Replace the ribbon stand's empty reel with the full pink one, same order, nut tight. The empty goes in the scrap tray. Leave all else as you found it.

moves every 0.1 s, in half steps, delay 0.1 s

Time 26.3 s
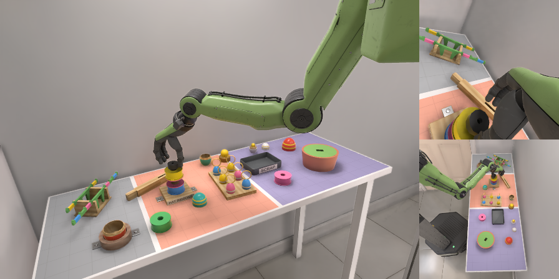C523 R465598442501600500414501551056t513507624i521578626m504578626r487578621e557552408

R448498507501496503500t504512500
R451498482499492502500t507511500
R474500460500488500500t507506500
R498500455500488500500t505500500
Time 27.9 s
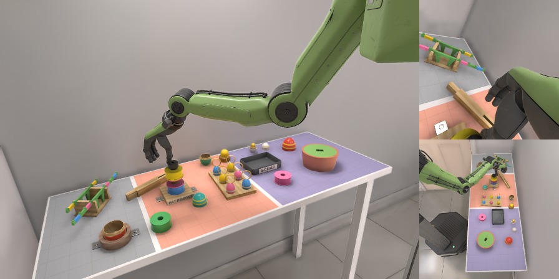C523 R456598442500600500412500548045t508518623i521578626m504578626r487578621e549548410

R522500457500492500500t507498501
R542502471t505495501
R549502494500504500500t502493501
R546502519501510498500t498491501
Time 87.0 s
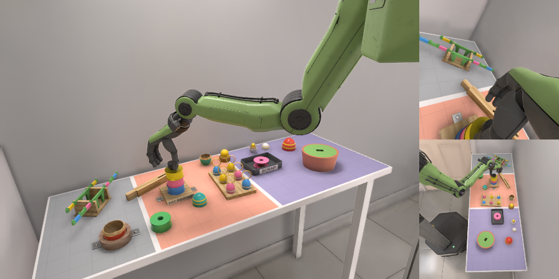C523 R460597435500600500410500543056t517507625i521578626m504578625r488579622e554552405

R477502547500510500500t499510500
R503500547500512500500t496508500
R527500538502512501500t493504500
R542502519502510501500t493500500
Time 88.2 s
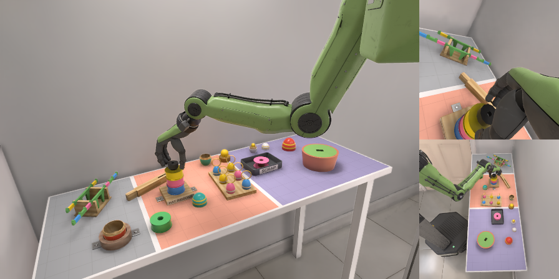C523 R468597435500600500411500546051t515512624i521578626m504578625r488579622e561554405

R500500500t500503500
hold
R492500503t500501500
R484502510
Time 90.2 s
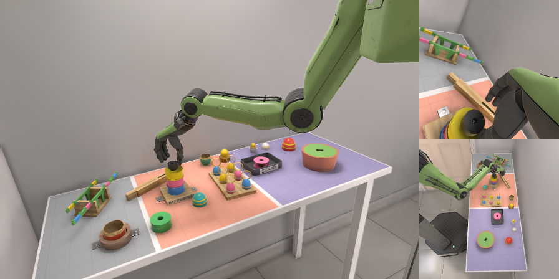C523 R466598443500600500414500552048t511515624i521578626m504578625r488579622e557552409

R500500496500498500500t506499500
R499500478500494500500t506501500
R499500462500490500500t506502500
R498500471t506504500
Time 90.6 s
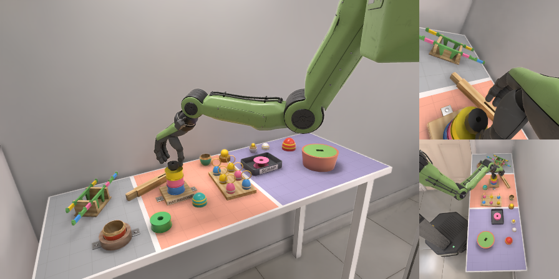C523 R466598440500600500413500549053t513510624i521578626m504578625r488579622e558552408

R499500488t505505500
R498500499500500500500t503505500
Rt503506500
R495498498500498500500
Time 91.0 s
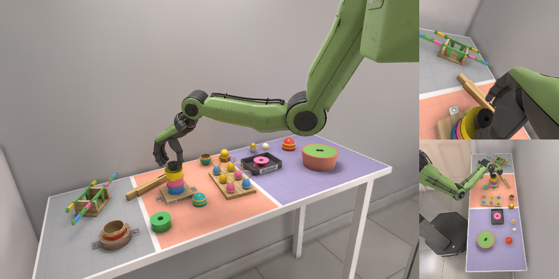C523 R466598437500600500412500547051t517512624i521578626m504578625r488579622e558553406

R478498486500494500500t502507500
R465500480500492500500t501507500
R472498485500494500500t501508500
R485498495t501510499
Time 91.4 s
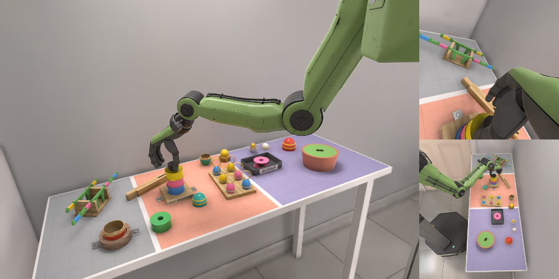C523 R462598434500600500410500543052t516511625i521578626m504578625r488579622e555552405

R493498501t501511499
hold
R493498506t498508499
R476498513
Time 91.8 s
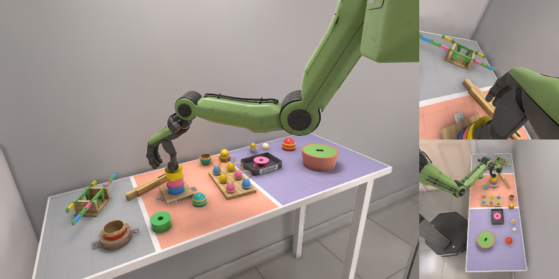C523 R462598434500600500410501543048t518515624i521578626m504578625r488579622e554552405

R462498520t497507499
R468496518t496509499
Rt494511499
Rt493509499
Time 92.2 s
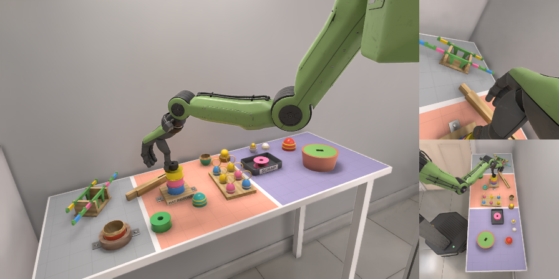C523 R456598437500600500410500543044t518519624i521578626m504578625r488579622e549550406

Rt495502500
R501500498t497499500
Rt498496500
R499502513500504500500t498494501
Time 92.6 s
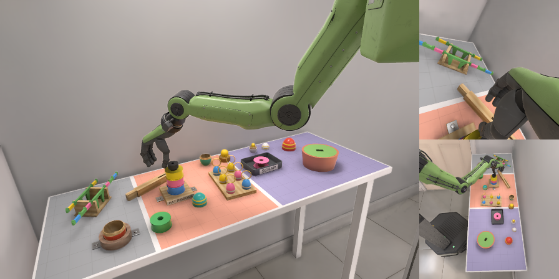C523 R456598437500600500410500543039t514524623i521578626m504578625r488579622e549549406

R499500532500510500500t499492501
R512500542500512500500t499492501
R529502537500512500500t498492500
R543502517500510500500t498493500
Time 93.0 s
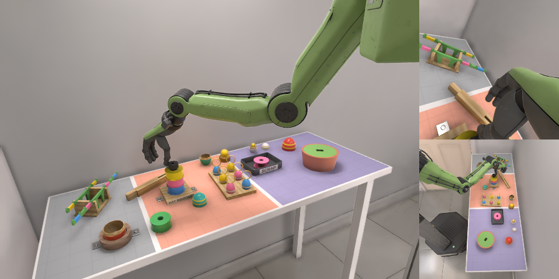C523 R456598442500600500412500548043t515520624i521578626m504578625r488579622e548548409

R551502494t499492500
R541502481t500490500
Rt503489501
Rt505489501
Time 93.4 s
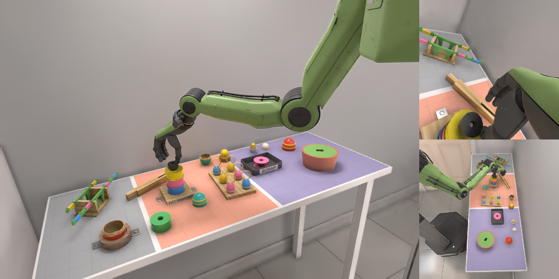C523 R465598443500600500414500552046t510517624i521578626m504578625r488579622e556551410

hold
Rt505497500
R507500503500502500500t506498500
R517498510500506500500t506499500
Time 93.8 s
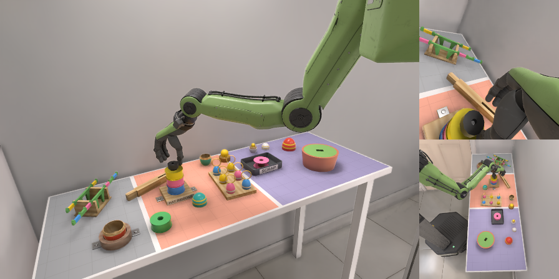C523 R465598443500600500414500552051t512512624i521578626m504578625r488579622e557552409

R518498508503500497500t505499500
R509498500509486495500t501502500
R502500490514474493500t498504500
R500502485517470492500t497504500
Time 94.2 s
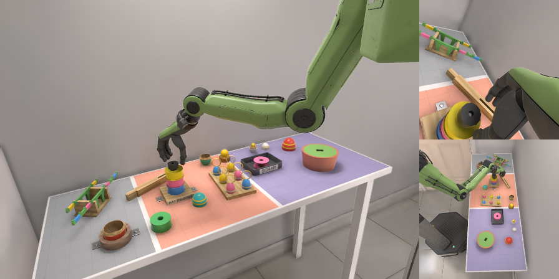C523 R468598444502600504412500547051t517512624i521578626m504578625r488579622e559552410

R499502482517468492500t498503500
R500502480518468495500
R502500481520466496500
R502500481520468496500
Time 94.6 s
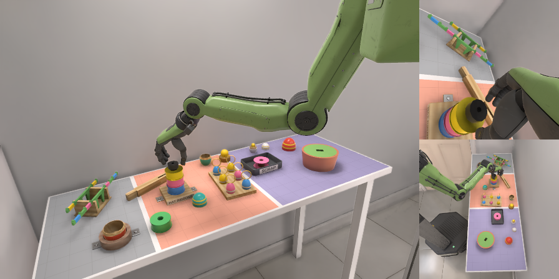C523 R468598441505598517403500526048t515515624i521578626m504578625r488579622e559553407

R502502481519468497500
R503504479519468497500
R503502479521470498500
R502500481520472500500
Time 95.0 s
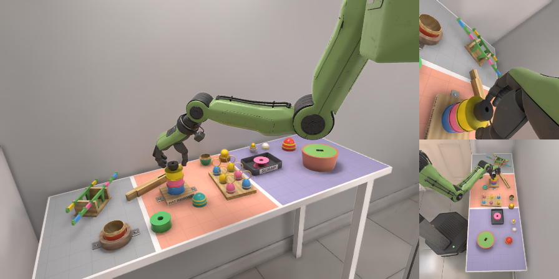C523 R469598438502595530400500506048t515515624i521578626m504578625r488579622e562555404

R503502484515478500500
R501502487511484500500
R501502494506492501500
hold
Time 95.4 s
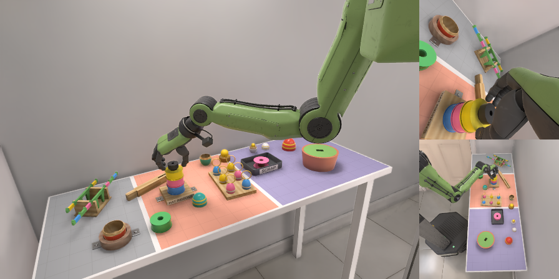C523 R469598435495591541401500488048t515515624i521578626m504578625r488579622e564556401

hold
R500500500500500500500t500505500i500494500m500495500r500494500
Rt500512500i500488500m500488500r500488500
Ri500487500m500488500r500487500
Rt500510500i500499500m500495500r500494500
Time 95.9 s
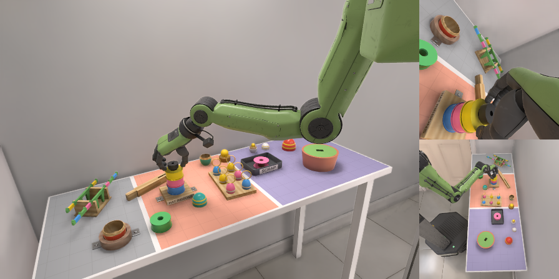C523 R469598435495591542401500488037t515520624i521573626m504573625r488573622e565556400

Rt500500499i500495499r500495500
Rt501514496i499488497m501496498
Rt503526491i499479494m501491496
Rt504534487i499474492m501489496
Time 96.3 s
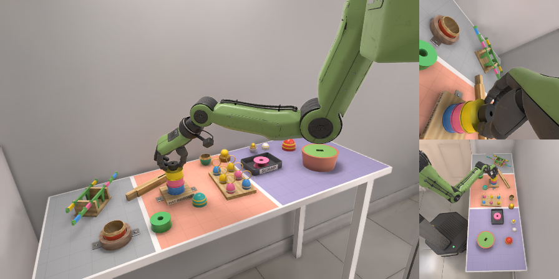C523 R469598435495591542401500488030t515525624i521573626m504568625r488564622e565556400

hold
R500500500496504498500t504534486i499473491r500499500
R500500500490510498500
R499498502484520497500m500489496
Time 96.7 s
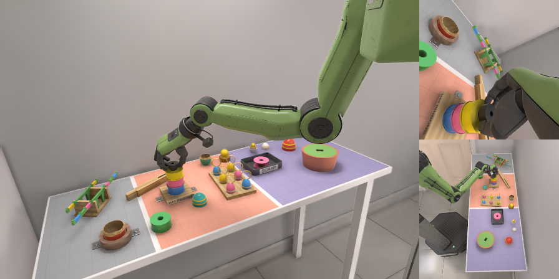C523 R469598435495591540401500490028t514526624i521572626m504567625r488563622e565556400

R498498504478526499500
R499498506477530498500
R499498508476532500500t508533487i499475492
R500498509478534501500t510532488i499476493m501490497
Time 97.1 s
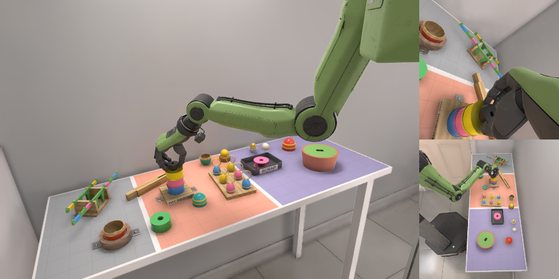C523 R468598434502596526400499508028t510526624i522571626m504567625r488562622e562555402

R500498509478534501500t511531489i498479493m500491497
R501498507479532504500t511529489i498485495
R501498507480532504500t511528491i498486496m500492498
R503498508480534506500t512527491
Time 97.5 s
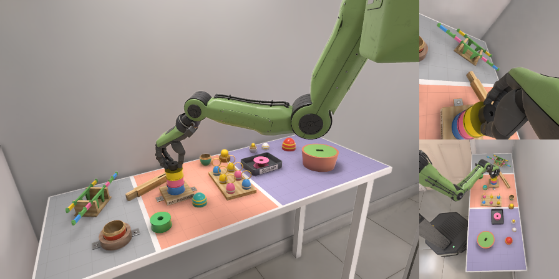C523 R468598435503599511405499530026t510525624i521567625m504567624r488562622e561554404

R504498506479534508500
R504500506481534509500
R504500506480534511500
R504500506480534511500
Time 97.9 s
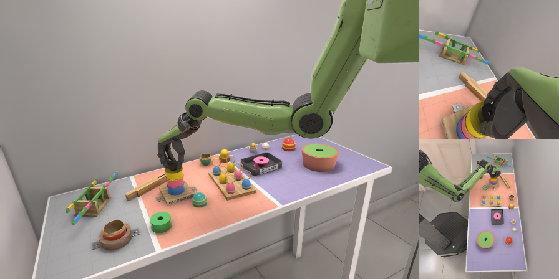C523 R468598435498600498413500549026t512525624i521567626m504567624r488562622e562554405

R505500504481532513500
R506500505483530514500
R506500505485526513500t513527491
R505500504489520510500
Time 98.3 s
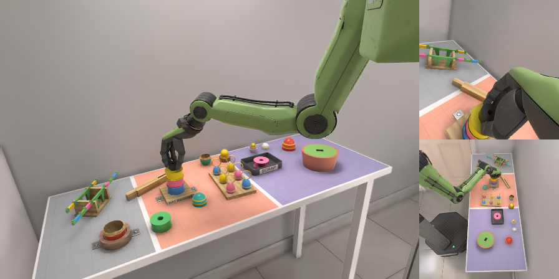C523 R468598435486598486427499568026t510526624i522567626m504568624r488562622e564555406

R503500503493514506500t514528490i499485495
R503500503
R503500503497504501500
Rt515528490r500499500
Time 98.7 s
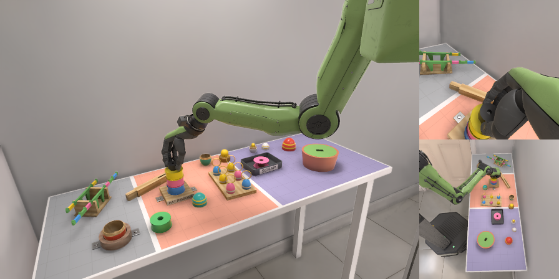C523 R468598435481597483432500573026t511526624i523566626m504568625r488562622e566555406

hold
Rt512519495i498490497m500493499
Rt503506499i499497499m500498500r500499500
Rt500499500i500501500m500501500r500501500
Rt500498500i500502500m500502500r500503500
Rt500497500i500503500m500504500r500505500
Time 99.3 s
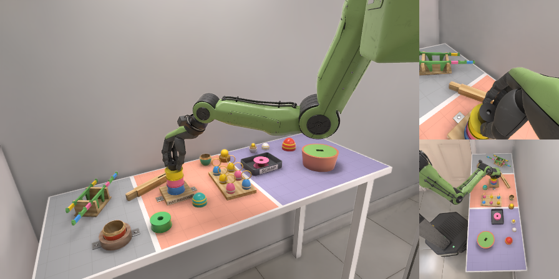C523 R469598436481597483432500574029t511524624i523568626m504569625r488563622e566555406

Rt500496500i500505500m500505500r500506500
Rt502489500i499513499m500513500r500512500
Rt503482500i498519499m500519500r500518500
Rt503480500i498520499m500520500r500523500
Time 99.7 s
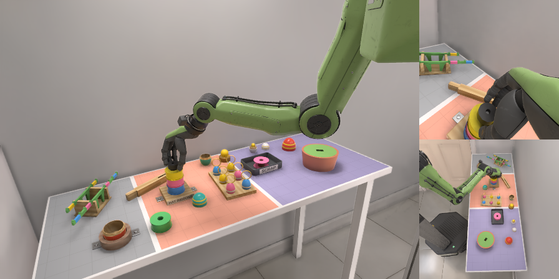C523 R469598436481597482433500574048t512516624i523578626m504580625r488574622e566555406

Ri499512500m500511500r500517500
Rt501494500r500510499
Rt501498500
hold
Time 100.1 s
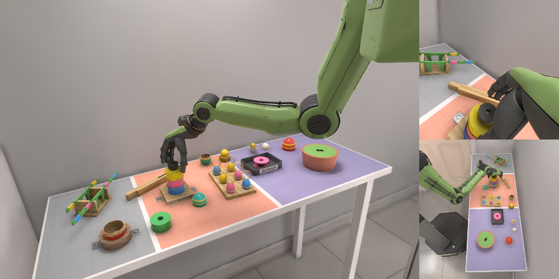C523 R469598436481597482433500574080t514499624i521594625m504594625r488594622e566555406

hold
R500498500
R500494500
R500488500
R500474500
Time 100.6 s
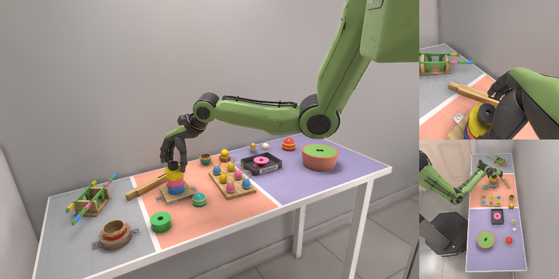C523 R469597436481597482433500574080t515499624i521594626m504594625r488595621e566555406

R501456498504498500500
R504444495511488500500
R510442492519478502500
R513450491525472503500
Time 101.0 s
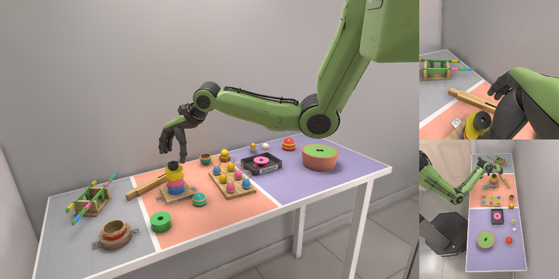C523 R469588435481597487429496570080t515499624i521594626m504594625r488595621e566555406

R513460491525472503500
R513468491526474505500
R513470491525474507500
R514468489526476510500
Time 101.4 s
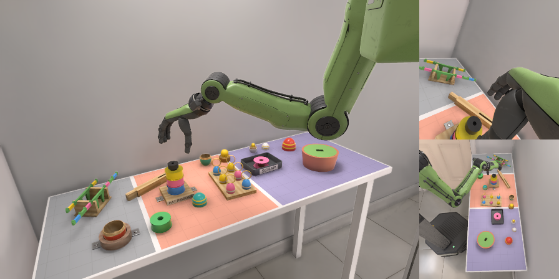C523 R472580434480598501417482553080t515499624i521594626m504594625r488595621e571556406

R516466490526478510500
R516468490526480511500
R513472491521484512500
R510482493516488509500
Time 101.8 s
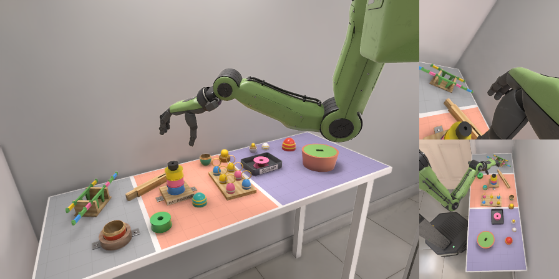C523 R475573433471594515412467535080t515499624i521594626m504594625r488595621e578558404

R506490496509494504500
R502496496504498502500
R501498498
R500500500500500500500
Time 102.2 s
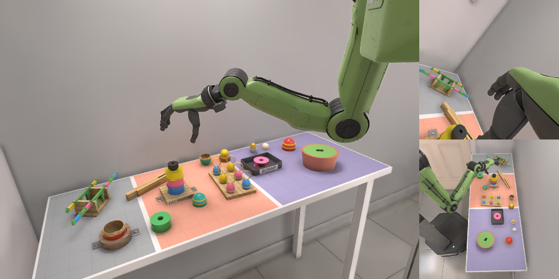C523 R476571432467592520412463529080t515499624i521594626m504594625r488595621e582558404

R500500500
hold
hold
hold
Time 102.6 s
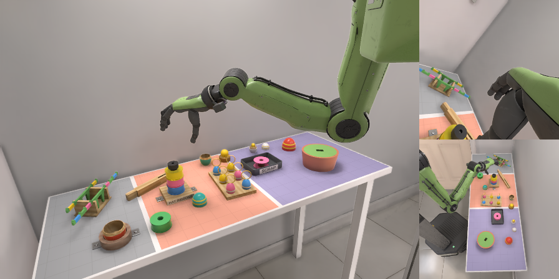C523 R476571432467592520412463529080t515499624i521594626m504594625r488595621e582558404

hold
hold
hold
hold
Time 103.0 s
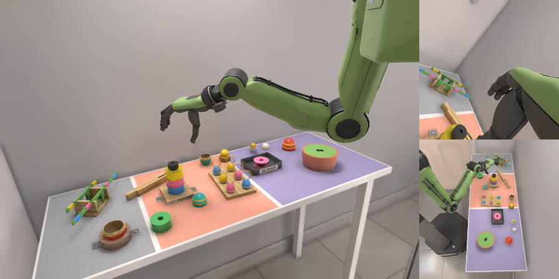C523 R476571432467592520412463529080t515499624i521594626m504594625r488595621e582558404

done
